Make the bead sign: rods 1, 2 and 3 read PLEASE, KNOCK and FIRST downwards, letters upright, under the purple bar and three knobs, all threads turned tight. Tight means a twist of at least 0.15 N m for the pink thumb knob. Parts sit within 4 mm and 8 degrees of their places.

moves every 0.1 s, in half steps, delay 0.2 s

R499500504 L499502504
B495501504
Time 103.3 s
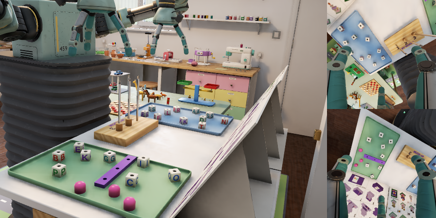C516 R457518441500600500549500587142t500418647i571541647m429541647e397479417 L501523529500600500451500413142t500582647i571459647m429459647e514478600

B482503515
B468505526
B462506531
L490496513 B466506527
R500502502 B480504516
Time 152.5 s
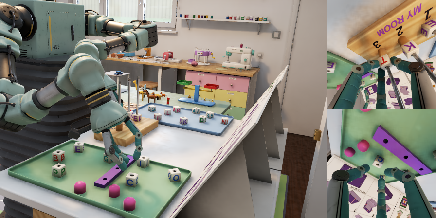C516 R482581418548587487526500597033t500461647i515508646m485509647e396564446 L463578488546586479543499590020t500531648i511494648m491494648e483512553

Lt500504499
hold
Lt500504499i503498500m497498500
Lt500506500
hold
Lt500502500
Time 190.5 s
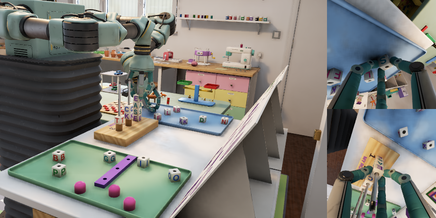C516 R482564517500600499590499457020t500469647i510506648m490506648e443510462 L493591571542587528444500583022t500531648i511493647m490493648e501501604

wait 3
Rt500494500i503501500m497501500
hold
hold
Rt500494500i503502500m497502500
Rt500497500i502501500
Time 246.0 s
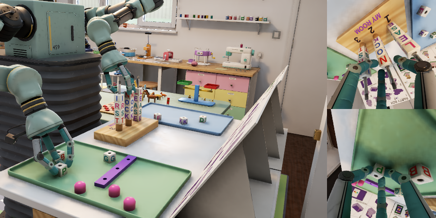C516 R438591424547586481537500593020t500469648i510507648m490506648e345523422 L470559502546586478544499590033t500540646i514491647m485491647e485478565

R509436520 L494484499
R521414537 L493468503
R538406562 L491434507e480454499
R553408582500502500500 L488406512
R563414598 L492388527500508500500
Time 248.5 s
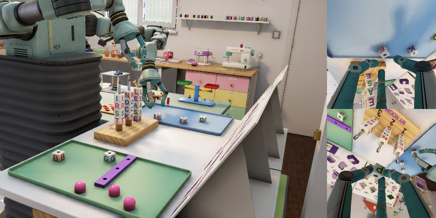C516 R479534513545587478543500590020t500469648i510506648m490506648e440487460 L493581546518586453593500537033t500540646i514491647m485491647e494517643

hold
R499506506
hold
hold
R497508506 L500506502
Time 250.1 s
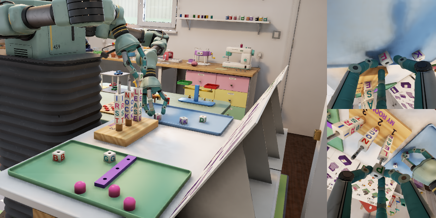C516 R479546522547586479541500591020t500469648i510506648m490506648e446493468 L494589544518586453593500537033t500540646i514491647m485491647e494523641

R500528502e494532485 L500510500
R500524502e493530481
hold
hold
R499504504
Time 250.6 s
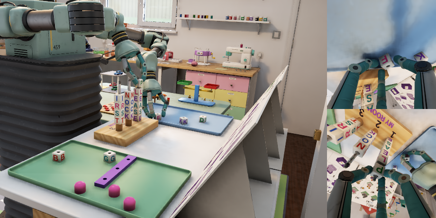C516 R479551522547586479540500591020t500469648i510506648m490506648e446499467 L494591543518587453593500537033t500540646i514491647m485491647e494524640

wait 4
R498502502
hold
hold
hold
Lt500495500i498502500m503502500
Lt500496501
Lt500496501i497502500
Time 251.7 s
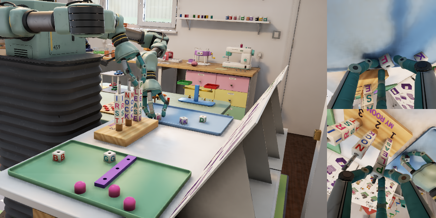C516 R479552522547586479540500591020t500469648i510506648m490506648e446500467 L495591543518587453593500537033t500540646i514491647m485492647e494524640

Lt500496501i497501500m503501500
Lt500494500i497501500m503501500
Lt500494500i497502500m503502500
Lt500493499i497502499m503502499
Lt500492498i497503499m503503499
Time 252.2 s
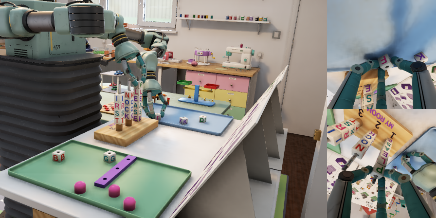C516 R479552522547586479540500591020t500469648i510506648m490506648e446500467 L495591543518587453593500537023t500533647i511493647m489493647e494524640

Lt500491498i497504499m503504499
Lt500491497i497506498m502506498
Lt500490497i497507497m503507497
hold
hold
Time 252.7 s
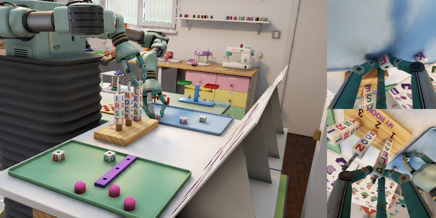C516 R479552522547586479540500591020t500469648i510506648m490506648e446500467 L495591543518586453593500537020t500531647i510493648m491493648e494524640

Rt500495500i503501500m497501500
Rt500496499
hold
Rt500496499i503501500m497502500
Rt500493500i502501500m498501500
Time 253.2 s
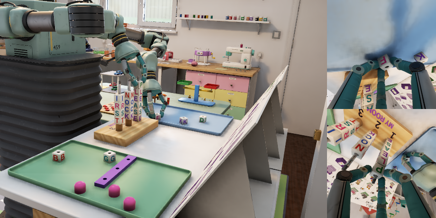C516 R479552522547586479540500591026t500465647i512507648m488507648e446500467 L495591543518587453593500537020t500531647i510493647m491493647e494524640

Ri501501500m499501500
Rt500497500i501501499m499500499
Rt500500499m499501499
Rt500502499
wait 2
R499500506t500503501i517510500m483510500
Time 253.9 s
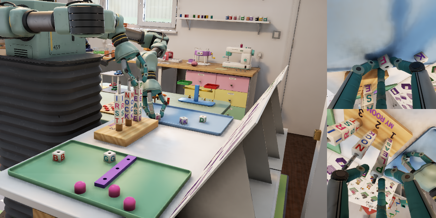C516 R479552522547586479540500591033t500460646i514509647m486508647e446500467 L495591543518587453593500537020t500531647i510493647m491493647e494524640

R499498508i518510500
R497484510t500502500
R491464509m493504499 L500500502
R484432502 L504486501
R477412489500502502500e470416471 L508466497
R481418451501514504500e454432443 L512432486500498500500
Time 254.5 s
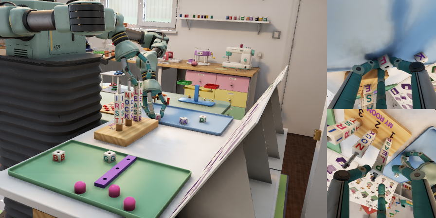C516 R479550523547586479541500591056t500463647i531518647m469518647e446498468 L495591543518587453593500537020t500531647i510493647m491493647e494524640

R487442409505528509500 L512406471500494500500
R496470376508544513500 L505386452500484500500
R498486358512556516500 L497378437500474500500
R499496354514562518500e417500401 L490372426500466500500
R501500353516566516500e418512407 L487372423500462500500
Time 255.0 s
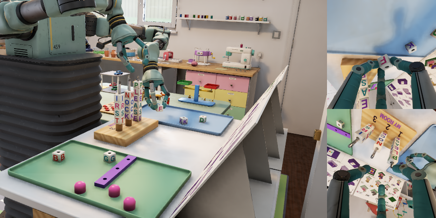C516 R476537511541588475551500586058t500463646i532519647m468519646e439485460 L497578539520587454592500540020t500531647i510493647m491493647e497515636

R501514355518566517500 L487372421500460500500
R500530357518568515500 L483374421500458500500
R500550363518568513500 L474380415500458500500
R499566368519568509500 L460390411500458500500
R500582377521568507500e440576441 L441408405500458500500
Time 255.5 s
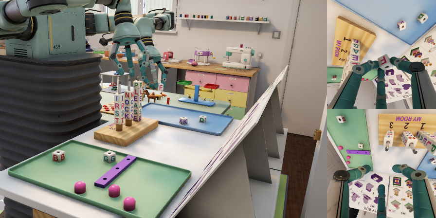C516 R476538482519594472583500556058t500463646i532519647m468519646e425486444 L495553524530587460579500561020t500531647i510493647m491493647e501495615

R499592383521566505500e445588448 L421430402500458500500
R498600387524566503500e446590454 L403456401498458500500
R498602389522566501500 L391476403498460500500
R498606391522568499500 L386492409498464500500
R497606393521566497500 L391504416500472500500
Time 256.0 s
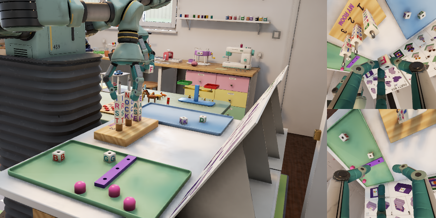C516 R476553457502598483599500514058t500463646i532519647m468519646e415498434 L484535505540587471559500581020t500531647i510493647m491493647e491470586

R497604394519560495500 L414518437500482500500
R498598399515550494500 L443528460
R498582417511534495500 L472526482498496500500
R499560439 L489518494
R499536467
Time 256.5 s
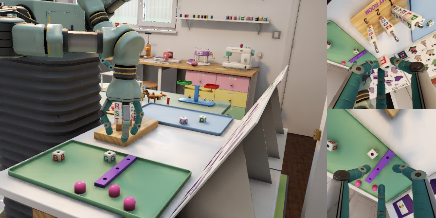C516 R476572437498600496597501474058t500463646i532519647m468519646e408512429 L466535490545587479544499590020t500531647i510493647m491493647e474462561

hold
R498506498
hold
hold
hold
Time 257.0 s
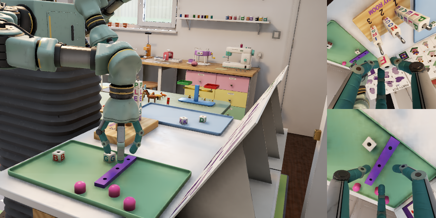C516 R476582427500600500593500463058t500463646i532519647m468519646e406517429 L464538488545587479543500590020t500531647i510493647m491493647e473463559

hold
hold
L499500506
R499498504
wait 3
L499510504
L499518504
L499524504500500498500
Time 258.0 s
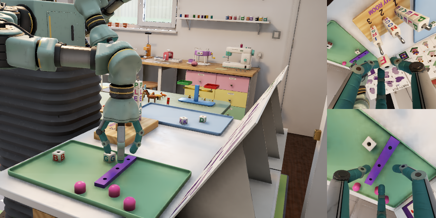C516 R476582427500600500593500463058t500463646i532519647m468519646e407517429 L464538488545587478543500590020t500531647i510493647m491493647e474463559

L499524504
L499524504
L499524504
L499526504
L497528504500502500500
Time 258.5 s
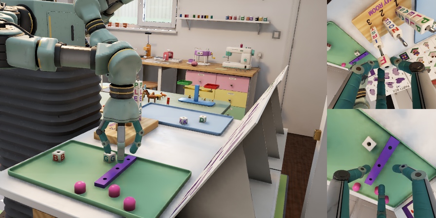C516 R476582427500600500593500463058t500463646i532519647m468519646e407517429 L464542488546586479543500590020t500531647i510493647m491493647e474465557

L497530504
L497532504
L499532504
L499532504e495532475
L499528504
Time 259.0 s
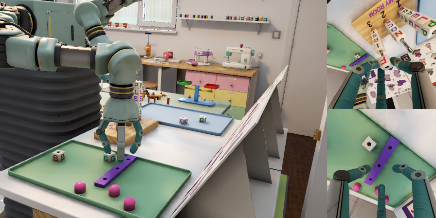C516 R476582427500600500593500463058t500463646i532519647m468519646e407517429 L464547488546586478543500590020t500531647i509493647m491494647e475468556

L499526504
hold
hold
hold
hold
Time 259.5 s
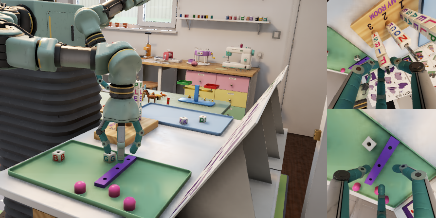C516 R476582427500600500593500463058t500463646i532519647m468519646e407517429 L464552488546586478543500590020t500531647i509493647m491494647e476472555

Lt500505500i503499500m497499500
Lt500504499
Li503499500m497499500
L499502504t500505499i503499500m497499500
Lt500507500i502499500m497498500
Lt500507500i501499500
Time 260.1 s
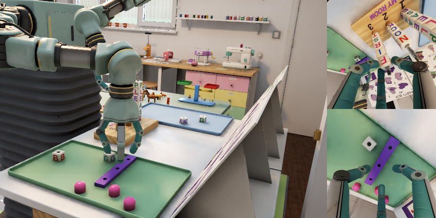C516 R476582427500600500593500463058t500463646i532519647m468519646e407517429 L464552488546586478543500590025t500534647i512492647m489492647e476472555

Lt500504501m499499500
Lt500500501m499500500
Lt500498500i501500500
hold
hold
L498500502
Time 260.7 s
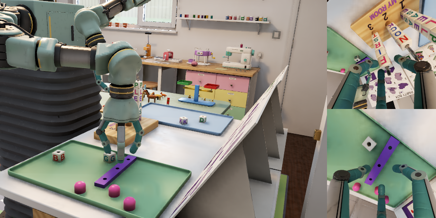C516 R476582427500600500593500463058t500463646i532519647m468519646e407517429 L464553488546586478543500590033t500540647i514491647m486491647e476472554

L496496499
L494484501
L491464505
L488432510
L490406517
L515410538500506500500
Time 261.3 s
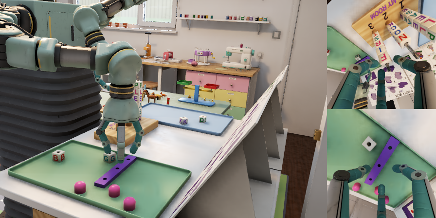C516 R476582427500600500593500463058t500463646i532519647m468519646e407517429 L463549488546586478543500590033t500540647i514491647m485491647e475471555

L548432559500514500500e538476572
L583468581502522502500e575514600
L604496590502526502500e592546616
L612518593502528502500
L612530593502530502500
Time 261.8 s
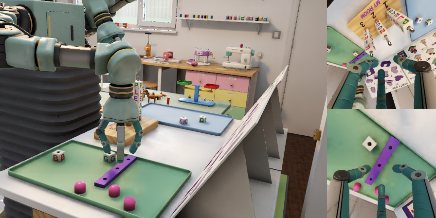C516 R476582427500600500593500463058t500463646i532519647m468519646e407517429 L470535497544587475550500587033t500540647i514491647m485491647e479462568

L608542592500532500500
L604554592500532500500
L598570591500532500500
L591584586500532500500
L584598579500532498500
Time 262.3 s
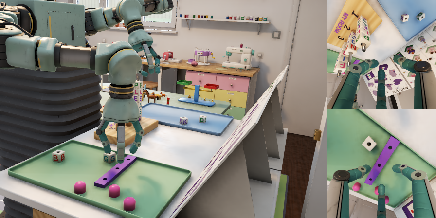C516 R476582427500600500593500463058t500463646i532519647m468519646e406517429 L491542514536587467567500574033t500540647i514491647m485491647e496478597

L579606572498532498500
L575612565498530498500
L576614561498530498500
L572614559498528498500
L571610555498524498500
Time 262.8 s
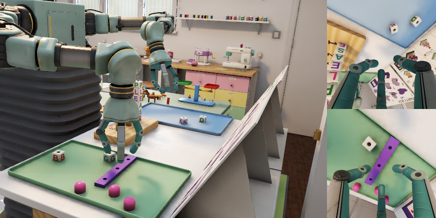C516 R476582427500600500593500463058t500463646i532519647m468519646e406517429 L508561528529587460581500558033t500540647i514491647m485491647e501501621

L558592547498518498500
L542568534
L523540522
hold
L503508507500500500500
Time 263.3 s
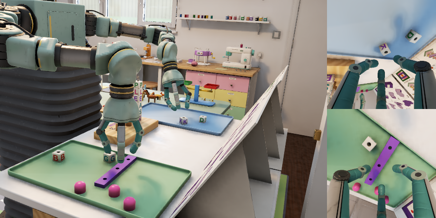C516 R476582427500600500593500463058t500463646i532519647m468519646e406517429 L519579536524587456588500547033t500540647i514491647m485491647e498516633

hold
hold
hold
L502514500500502500500
L505528497500504500500
L505544493500506500500
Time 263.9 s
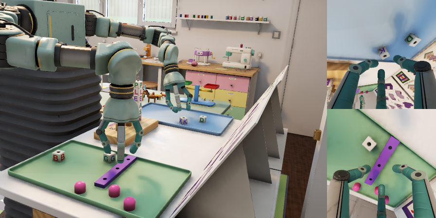C516 R476582427500600500593500463058t500463646i532519647m468519646e406517429 L520581538524587456588500547033t500540647i514491647m485491647e497518634

L505550491
L505548491
L503538492
L503524496
hold
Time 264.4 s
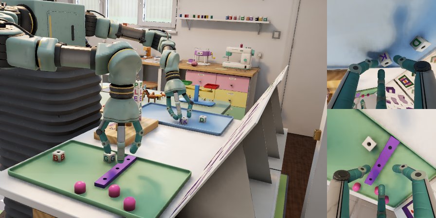C516 R476582427500600500593500463058t500463646i532519647m468519646e406517429 L521589536522587455590500544033t500540647i514491647m485491647e497522632

hold
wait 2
Lt500495500i498502500m502502500
hold
Lt500495500i498502500m502502500
Lt500495500i497502500m503502500
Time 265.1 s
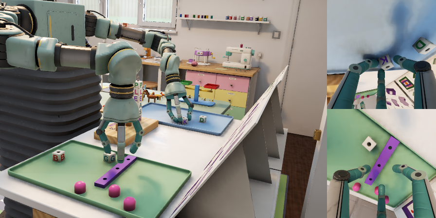C516 R476582427500600500593500463058t500463646i532519647m468519646e406517429 L522591535522587455590500544032t500539647i514491647m486491647e497524631

Lt500495500i497502500
Lt500495500i496502499m503502500
Lt500495500i496503499m503502500
Lt500494500i496504498m503502499
Lt500493499i496505497m504504498
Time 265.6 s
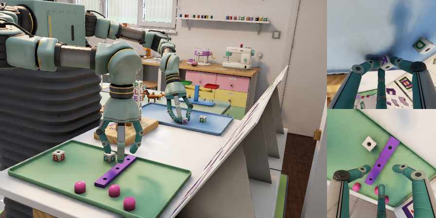C516 R476582427500600500593500463058t500463646i532519647m468519646e406517429 L522591535522587455590500544022t500532647i510493648m489493648e497524631

Lt500491498i496506497m505505497
Lt500491497i497507497m504506497
Lt500490497m503506497
hold
hold
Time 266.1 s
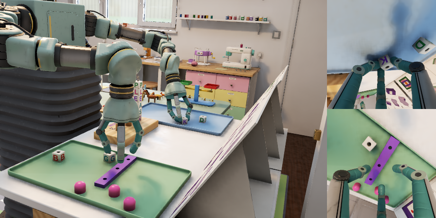C516 R476582427500600500593500463058t500463646i532519647m468519646e406517429 L522591535522587455590500544018t500531648i508494647m492494647e497524631

hold
hold
L500504500
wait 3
L500488502
L498470502
L490440497
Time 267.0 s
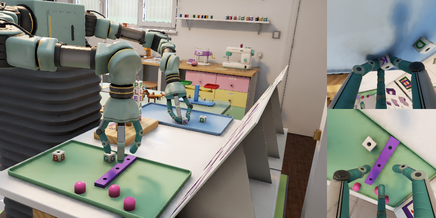C516 R476582427500600500593500463058t500463646i532519647m468519646e406517429 L522591535522587455590500544018t500531648i508494647m492494646e497524630

L479414491500498500500
L461398478500488500500
L444392468500478500500
L431394458500470500500
L426394455500466500500
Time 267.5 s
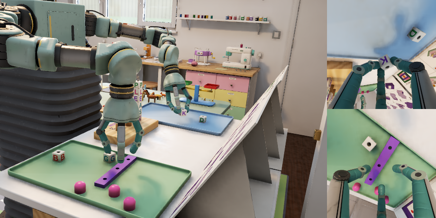C516 R476582427500600500593500463058t500463646i532519647m468519646e406517429 L519580533523587456589500546018t500531648i508494647m492494646e498517630

L422396454500464500500
L422394454500462500500
L422396454500460500500
L422396454500460500500
L416402452500460500500
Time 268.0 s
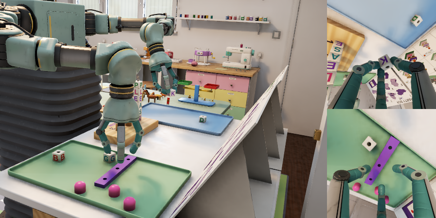C516 R476582427500600500593500463058t500463646i532519647m468519646e406517429 L505558524532587462577500564018t500531648i508494646m492494646e501501618

L411410447500462502500
L403424442500462502500
L398440439500462500500
L394464436500468500500
L398488439500474500500
